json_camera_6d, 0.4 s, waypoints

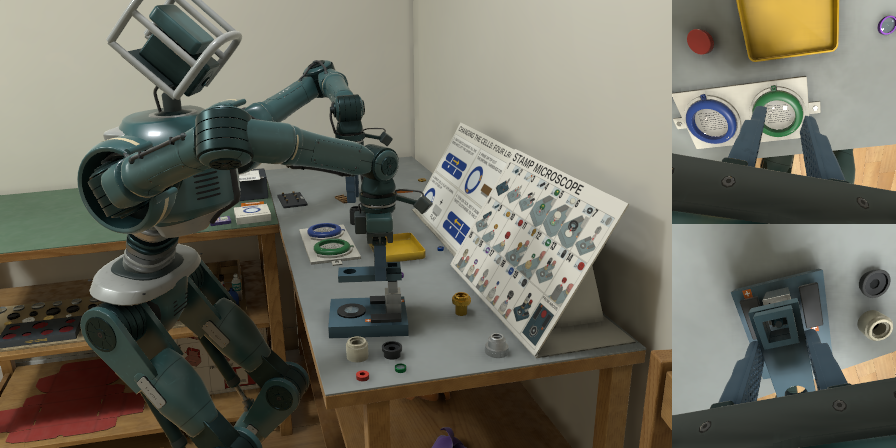R 84 86 1249, 5 94 33, -3 33 -94, 41. L 41 -70 1576, 6 94 33, -19 34 -92, 35. Base. Camera 616, -5 -94 -33
{"right": {"position": [0.084, 0.086, 1.249], "rotation": [0.998, -0.034, -0.044, -0.030, 0.332, -0.943], "gripper": 0.041}, "left": {"position": [0.041, -0.070, 1.576], "rotation": [0.981, 0.009, -0.195, -0.187, 0.337, -0.923], "gripper": 0.035}, "base": [0.000, 0.000, 0.000]}

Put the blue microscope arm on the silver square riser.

{"right": {"position": [0.085, 0.096, 1.253], "rotation": [0.998, -0.034, -0.043, -0.029, 0.332, -0.943], "gripper": 0.032}, "left": {"position": [0.041, -0.070, 1.576], "rotation": [0.981, 0.008, -0.195, -0.187, 0.337, -0.923], "gripper": 0.035}, "base": [0.000, 0.000, 0.000]}
